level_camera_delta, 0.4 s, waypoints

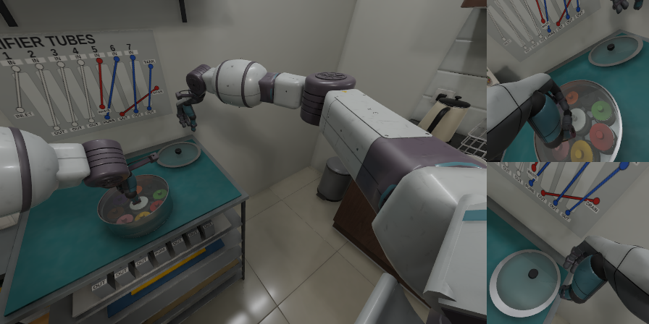R -252 413 799, -1 100 0, -69 0 72, 41, tips 21 27 153, 34 89 155, 9 88 154. L -362 474 416, 1 100 1, 69 0 -72, 5, tips 24 -38 133, 27 -71 135, 9 -56 78. Base. Camera 1413, 0 62 78, 100 0 0

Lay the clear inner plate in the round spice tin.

R500500501500501500500t500501500i500500500m500500500 L500502500499500500495t501495498i501506497m500500501 B500501500
